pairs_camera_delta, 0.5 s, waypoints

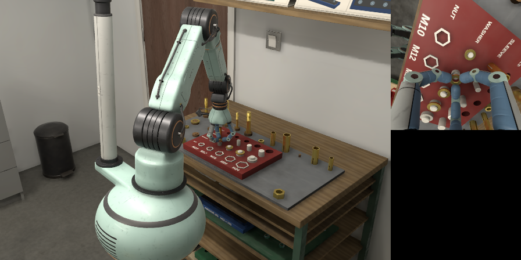R 102 44 1730, 3 90 44, 75 -31 58, 18, tips 0 -17 132, 14 8 132, -15 8 133. Base. Camera 1681, -3 -90 -44

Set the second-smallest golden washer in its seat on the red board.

position x=-1 y=+6 z=+2 grip=-15 thumb thumb_x=+0 thumb_y=+3 thumb_z=-2 index index_x=-4 index_y=-2 index_z=-3 middle middle_x=+5 middle_y=-2 middle_z=-3
